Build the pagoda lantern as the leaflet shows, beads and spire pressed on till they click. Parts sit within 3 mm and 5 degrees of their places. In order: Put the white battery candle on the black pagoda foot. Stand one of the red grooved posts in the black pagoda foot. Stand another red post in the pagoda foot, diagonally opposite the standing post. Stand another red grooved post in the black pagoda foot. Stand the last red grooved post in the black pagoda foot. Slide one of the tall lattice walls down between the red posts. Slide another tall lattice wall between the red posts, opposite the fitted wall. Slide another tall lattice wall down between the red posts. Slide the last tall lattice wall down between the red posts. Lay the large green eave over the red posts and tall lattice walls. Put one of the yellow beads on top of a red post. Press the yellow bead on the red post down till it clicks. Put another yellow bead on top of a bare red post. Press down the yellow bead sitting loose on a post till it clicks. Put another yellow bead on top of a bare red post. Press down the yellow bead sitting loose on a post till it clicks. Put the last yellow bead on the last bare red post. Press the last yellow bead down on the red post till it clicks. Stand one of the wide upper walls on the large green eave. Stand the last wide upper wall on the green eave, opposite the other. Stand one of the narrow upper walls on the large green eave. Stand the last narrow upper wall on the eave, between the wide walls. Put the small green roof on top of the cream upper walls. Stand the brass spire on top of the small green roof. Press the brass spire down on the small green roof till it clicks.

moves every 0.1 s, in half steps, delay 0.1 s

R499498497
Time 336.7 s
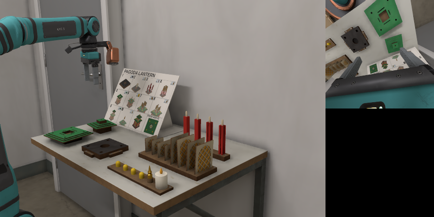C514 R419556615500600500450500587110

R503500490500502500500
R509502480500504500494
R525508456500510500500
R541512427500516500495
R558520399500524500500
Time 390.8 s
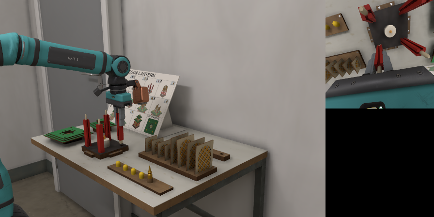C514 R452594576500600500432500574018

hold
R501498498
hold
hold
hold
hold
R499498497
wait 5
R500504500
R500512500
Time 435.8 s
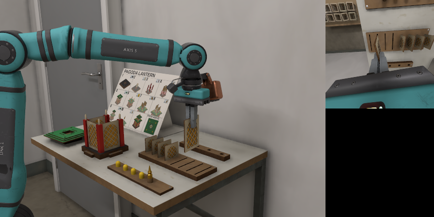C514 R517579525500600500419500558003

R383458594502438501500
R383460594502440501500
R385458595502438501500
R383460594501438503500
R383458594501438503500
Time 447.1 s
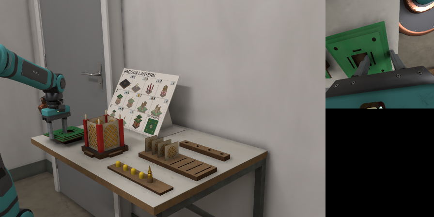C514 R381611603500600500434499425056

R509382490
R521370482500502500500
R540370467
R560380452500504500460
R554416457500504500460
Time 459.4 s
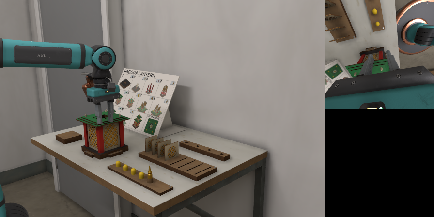C514 R447585543500600501426500432037

R585568393
R575576405
R555586427
R534588452
R516572476
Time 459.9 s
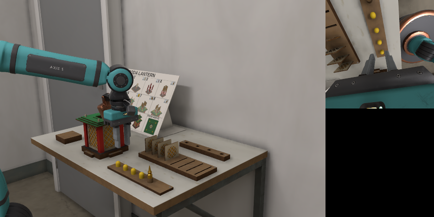C514 R461601525499600501426500432030

R506548489
R501524496
hold
R498502499
hold
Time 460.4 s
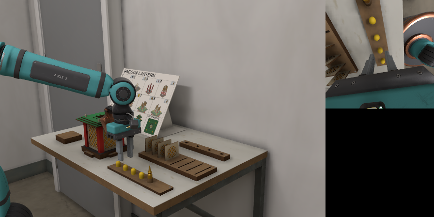C514 R462608524500600500426500432030

hold
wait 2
R498506499
R498518499
R496536499
R496546501
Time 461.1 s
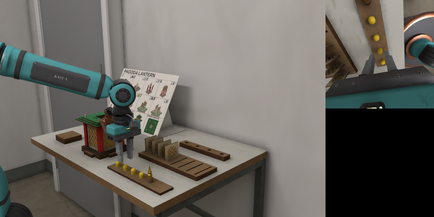C514 R462610524500600500426500432030

R496544501
R498534499
R498518499
hold
R498500499
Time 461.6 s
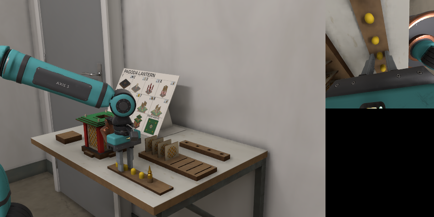C514 R462617524500600500426500432030

R498498499501500498471
hold
R498498499
hold
hold
hold
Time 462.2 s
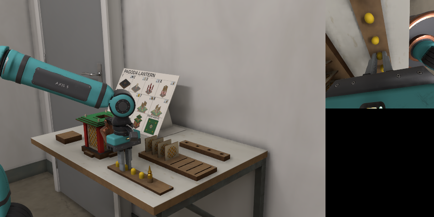C514 R462618524500600500426501432016

R498484499
R498466499
R497436501
R494408504
R486384518
R472370533
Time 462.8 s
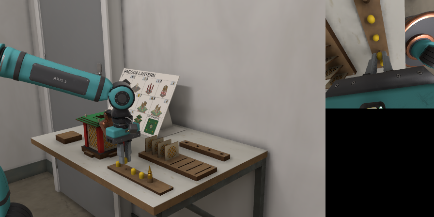C514 R461606524501600500426501432016

R454374557
R439388579
R424412597499500502500
R414432609
R412448610
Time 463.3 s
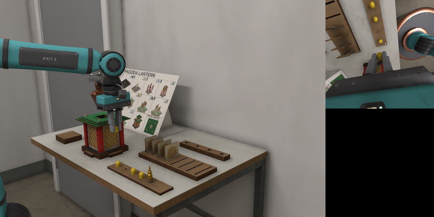C514 R450583539501600499426500432016

R415458605
R430472587
R447488565
R469504538
R483512520
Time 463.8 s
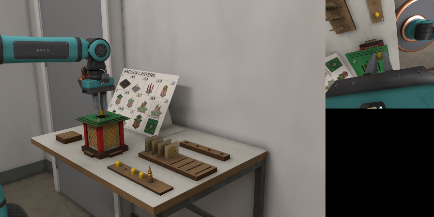C514 R436576557501600499426500432016

R494512506
hold
hold
hold
hold
hold
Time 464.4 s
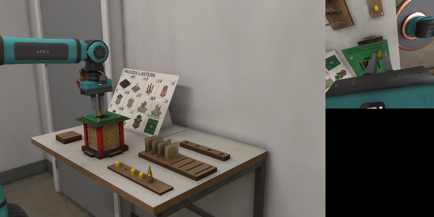C514 R435578560500600500426500432016

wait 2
R498506499
R498514499
R498522499
R498524499
R498520499
R498516499
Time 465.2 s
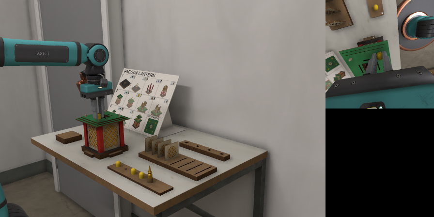C514 R435582560500600500426500432016

R498510499
hold
hold
R501502498500500500511
hold
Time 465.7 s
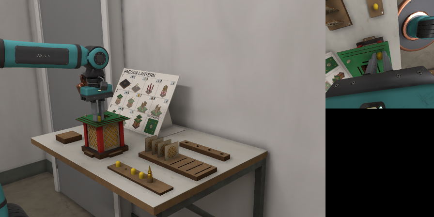C514 R435583560500600500426500432024

hold
R498498499
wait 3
R498486499
R498474499
R498464499
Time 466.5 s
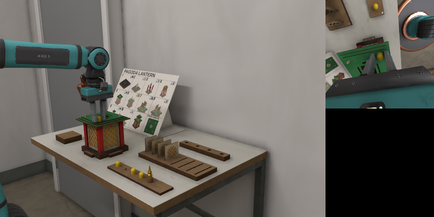C514 R435583560500600500426500432027

R496464499
R496474499
hold
R498494499
R498498499500500500473
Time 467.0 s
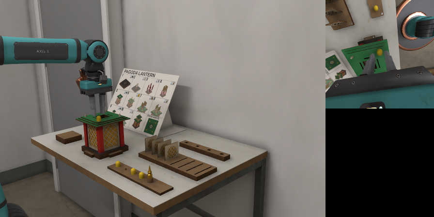C514 R434578560500600500426500432027

hold
hold
hold
hold
R499504497
R499512497
